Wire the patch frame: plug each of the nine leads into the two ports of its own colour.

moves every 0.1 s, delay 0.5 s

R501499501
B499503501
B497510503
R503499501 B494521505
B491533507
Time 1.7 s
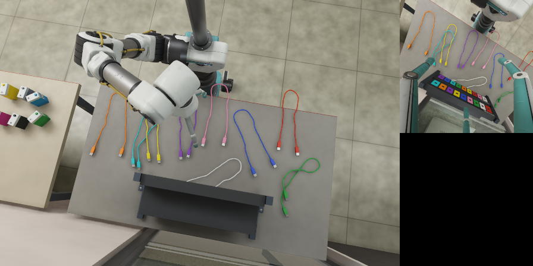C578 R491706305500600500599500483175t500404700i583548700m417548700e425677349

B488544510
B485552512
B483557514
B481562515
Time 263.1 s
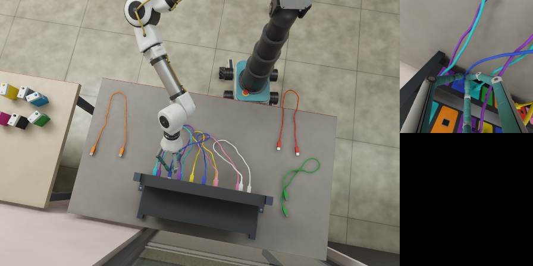C578 R472782268493581442598496482004t500486701i506500698m497504696e456696394

R501496479
R500496476m503497500
Rm504495500
R501498485m505491499
R502499492m505486498
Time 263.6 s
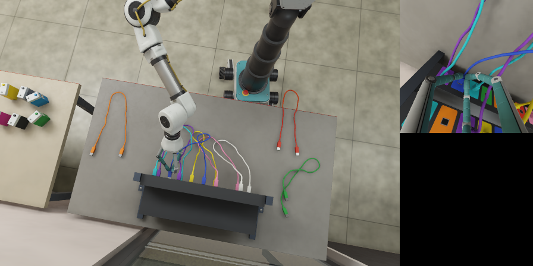C578 R473782268493582443598496482004t500484701i506499698m498503696e456696394

R503499497m504483497
R504500500m506482496
R503500501
R503500500
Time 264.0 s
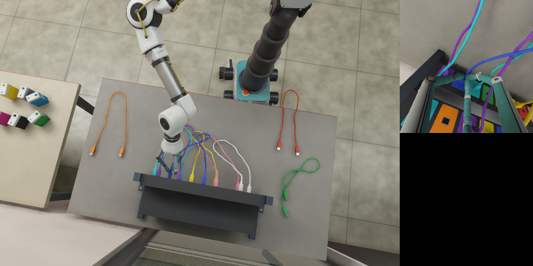C578 R473782267492582443598496481004t500487700i506501698m499505697e457697392

Rm501498498
hold
hold
hold
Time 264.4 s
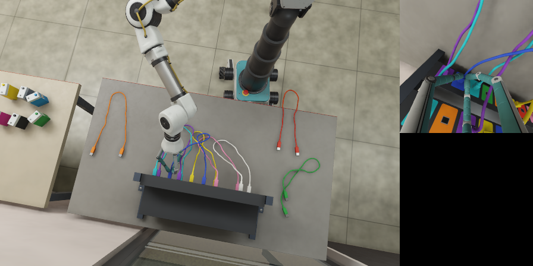C578 R473781267493581442598496482004t500485701i507500698m499503698e456696394

Rt500490499i502503501m495500502
Rt500494498
Rt500494497
Rt500491499
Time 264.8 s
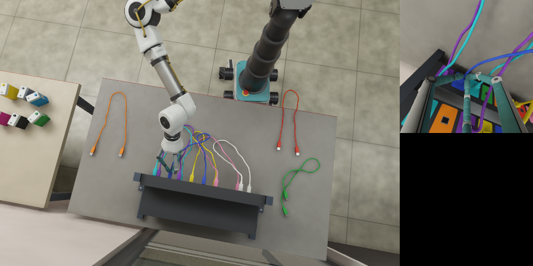C578 R473782267493581442598496483004t500486701i506501698m498505698e456696394

Rt500487501
Rt500482503
Rt500494502
Rt500503500
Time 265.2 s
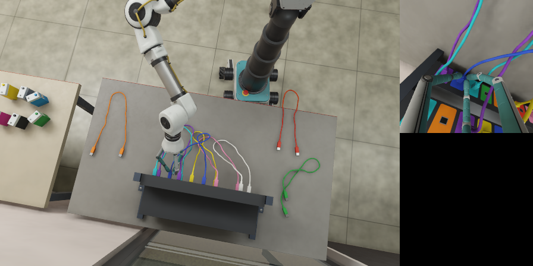C578 R474782267493581442598496483011t500481698i507504699m493505699e456696394

Rt500507499
hold
Rt500502500
hold
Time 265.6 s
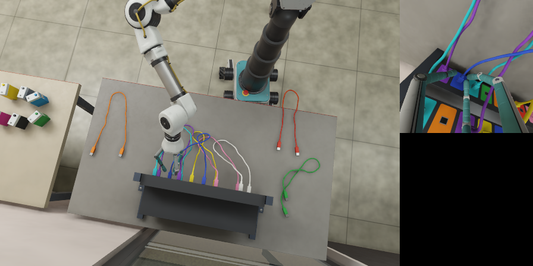C578 R474782267493581442598496483023t500463700i507504699m493505699e456696394

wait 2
R503491508
R505482516
R507471525
R507462529
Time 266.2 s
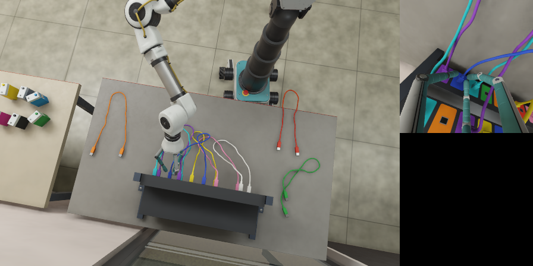C578 R473782267493581442598496483018t500471699i507504699m493505699e456696394

R506451525
R503443518
R495439511500500500500
R485444510
R467461512500502501500
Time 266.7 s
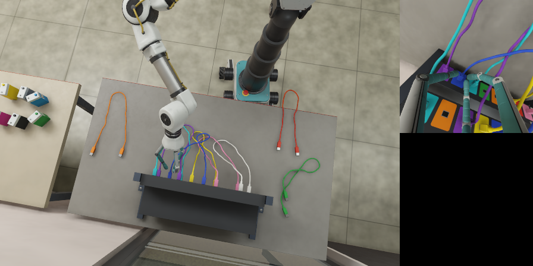C578 R475776271493581442598496483018t500471699i508504699m493505699e453691399

R451481515
R440502516501503502500
R438517516501503502500
R442530515500503502500
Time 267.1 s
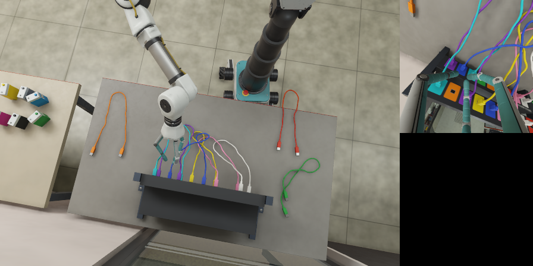C578 R474759277493581441598496483018t500471699i508504699m493505699e448681404

R446540514500503502500
R449545514500503502500
R450547514500504502500
R451548514500503502500
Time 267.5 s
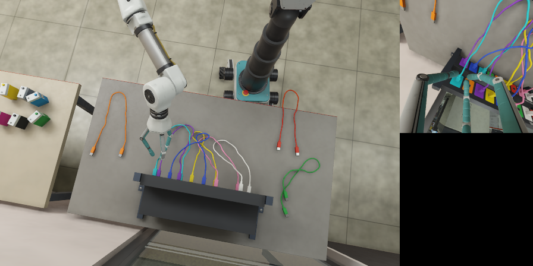C578 R459753281491581442598497481018t500471699i508504699m493505699e446673411

R450547513500503502500
R452547513500503502500
R454545513500503503500
R465540511500503502500
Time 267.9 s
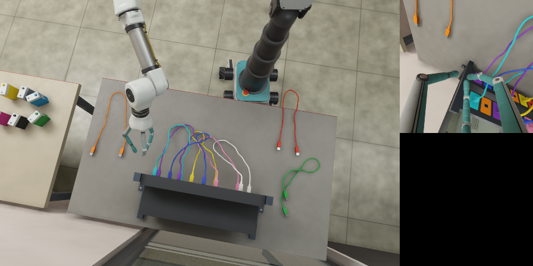C578 R440766285488581443597499477018t500471699i508504699m493505699e446674413

R476533508
R488521505
hold
hold
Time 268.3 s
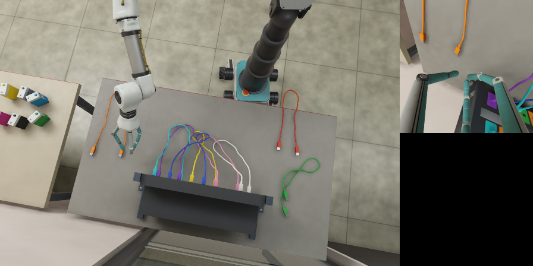C578 R424782289484581443597501474018t500471699i508504699m493505699e447680411

hold
hold
hold
R503507501500501501500e503506494
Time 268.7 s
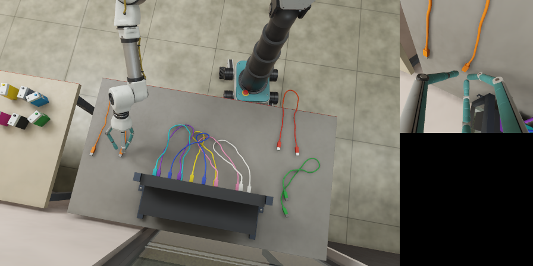C578 R415793291482581444596502473018t500471699i508504699m493505699e449686409

R504514501501501501500
R503519501
R502517501
R501511502
hold
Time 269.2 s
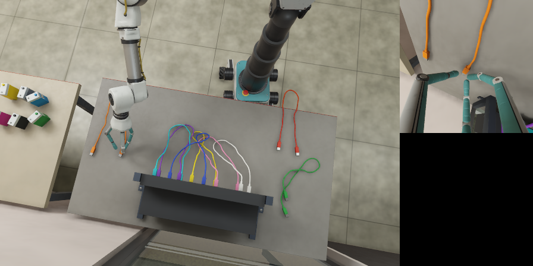C578 R415793291482581444596502472018t500471699i508504699m493505699e449686408

R502501502
Ri501500501
Ri502501502
hold
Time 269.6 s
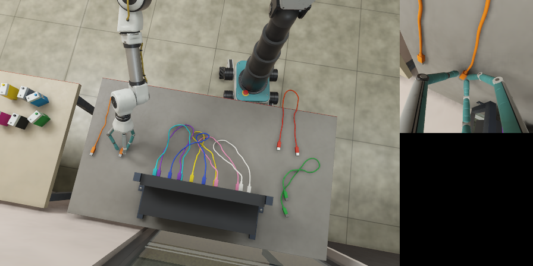C578 R415800291481581445596503472018t500471699i507504699m493505699e451690406

Rt500510501i502501501m507496497
Rt500518496i493496496
Rt500519495i490493494
Rt500519494i489493494m506495497
Rt500519493i488489493m510491494
Ri487486493m512487493
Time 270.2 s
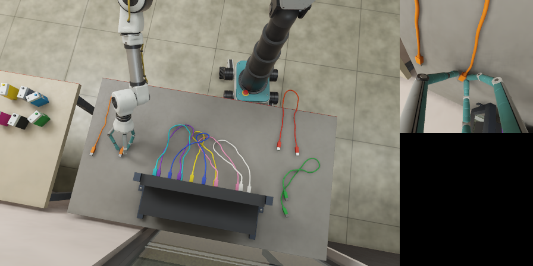C578 R415800291481581445596503471017t500472700i506504700m493504699e451690406

Ri488484493m512484493
Ri490482492m511483492
Ri490480492m510482492
hold
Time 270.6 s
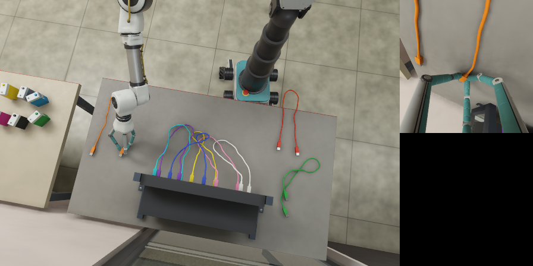C578 R415800291481581445596503471009t500483698i504506698m495505698e451690406

hold
hold
hold
hold
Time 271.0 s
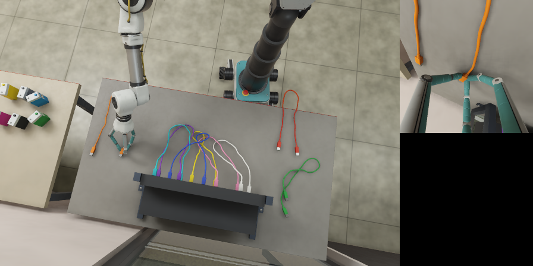C578 R415800291481581445596503471007t500481698i505503698m496503697e451690406

R502497502
hold
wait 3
R502489502
R505478504
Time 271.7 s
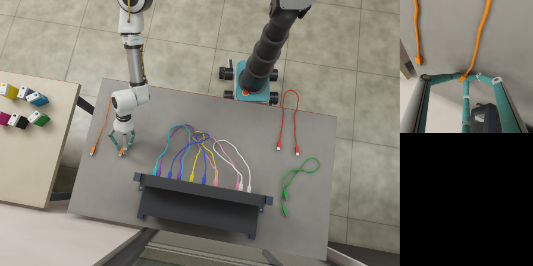C578 R415800291481581445596503471007t500480698i505502698m496502697e451690406

R515465509499499500500
R529459516499498500500
R540457523499497500500
R548457527
R552458528499497499500
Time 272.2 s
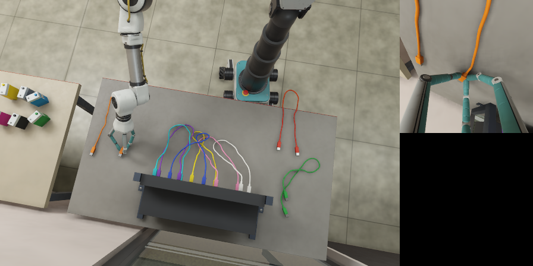C578 R415799291481581445596503471007t500480698i505502698m496502697e450688407

R554459529499496499500
R553460529499496499500
R553460529499496499500
R555461524499496498500
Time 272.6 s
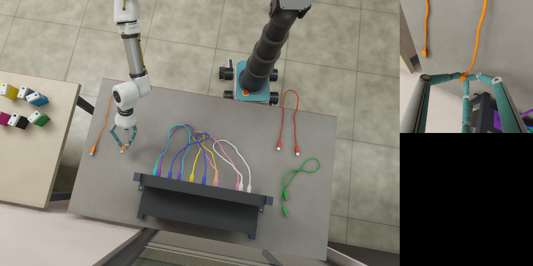C578 R423786296482581444596503473007t500480698i505502698m496502697e446676415

R557463518499496498500
R560468506499496498500
R562473493499496499500
R561480480500496499500
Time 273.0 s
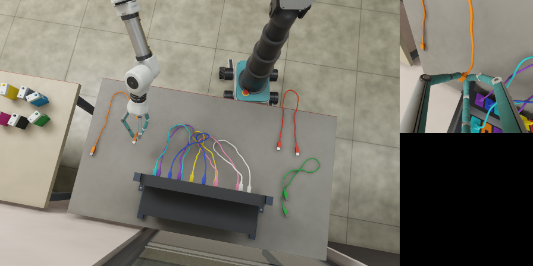C578 R440773305484580442597503476007t500480698i505502698m496502697e445661422

R560485470
R559489464500497499500
R559490462499497499500
R558491461e510559464
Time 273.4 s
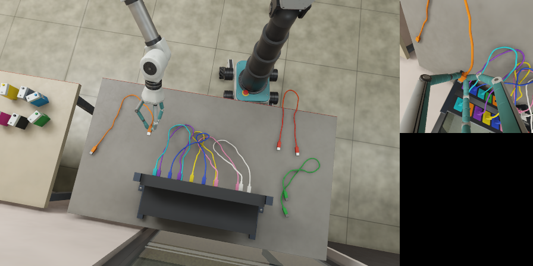C578 R458762309487579441598501480007t500480698i505502698m496502697e445654424

R558491461499497500500
R558490461499497500500
R558490461499497500500
R558490461499498500500
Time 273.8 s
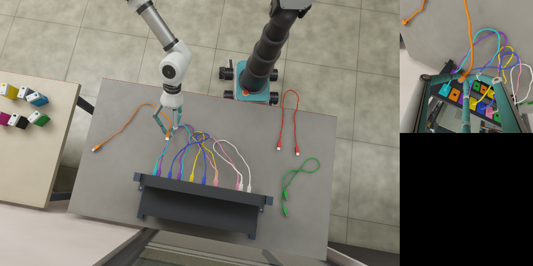C578 R478758300490580440599500484007t500480698i505502698m496502697e445670417

R556493463499498500500
R548504469499498500500
R537518476499498500500
R522532486
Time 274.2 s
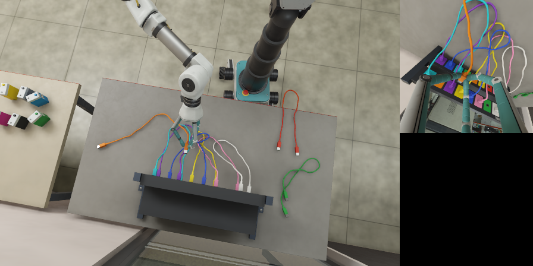C578 R496755287493579439599499487007t500480698i505502698m496502697e451689403

R510542494
R501547499
R495548500
R487545497
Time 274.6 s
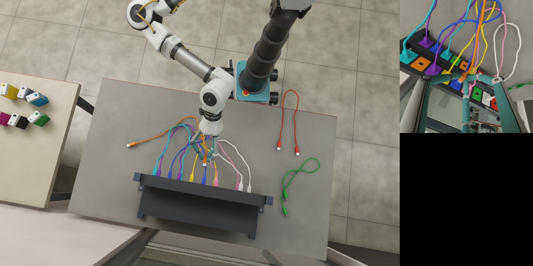C578 R513755275494579439599499490007t500480698i505502698m496502697e461702389

R481541494
R481530486
R486520482
R492510484
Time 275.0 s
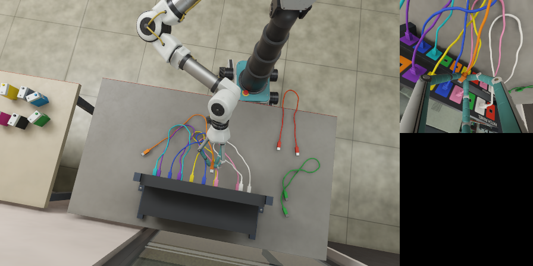C578 R517768272495579438600499490007t500480698i505502698m496502697e464708388

hold
hold
hold
R501499500
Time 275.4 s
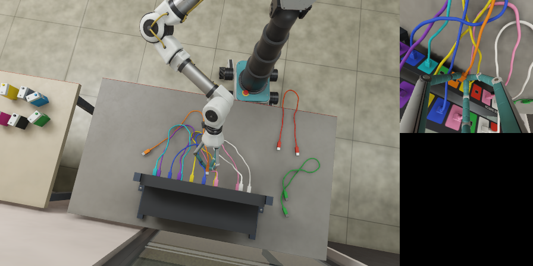C578 R511781269495578438600499490007t500480698i505502698m496502697e466711389

hold
R500499497500500499500
R498499492501500498500
R497498488
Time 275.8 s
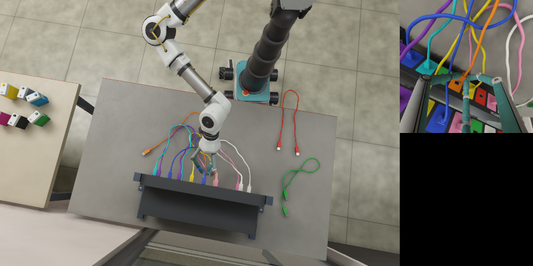C578 R510782266495578438600499490007t500480698i505502698m496502697e467712388

R497498486501501498500
R498498488e502496491
R499499490
R499499491
